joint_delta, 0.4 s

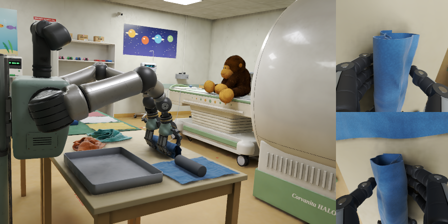R joints 110 -11 -117 61 -65 18 -22, 646 96 837, 25 4 -97, -96 -12 -25, 50, tips 0 -37 145, 23 25 146, 0 31 147, -23 30 147. L joints 115 35 -120 94 -68 6 -25, 631 236 835, 25 3 -97, 96 12 25, 51, tips 0 39 145, 23 -27 146, 0 -30 147, -23 -30 146. Torso joints 572. Base. Camera 14 -1173 1233, 42 89 -15, 91 -42 5

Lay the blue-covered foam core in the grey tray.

R517499507494486518493486t500508499i500498500m500493499r500494499 L516498508494480522494485t500490499i500503500m500505499r500506499 B500500500
